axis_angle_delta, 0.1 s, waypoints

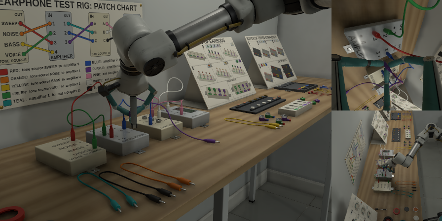R 717 -350 59, 45 -38 -81, 62 -53 59, 10, tips 0 -15 166, 8 6 165, -8 4 165. Base. Camera 67 282 318, 62 -75 -25, -77 -64 0

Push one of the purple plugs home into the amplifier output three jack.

position: 0.2 -0.1 -0.9; rotation: 0.00 -0.84 0.54 0.3; gripper: 0.0; thumb: 0.0 0.9 -0.5; index: -1.2 -0.7 -0.6; middle: 1.2 -0.7 -0.6
base: 0.0 0.0 0.0
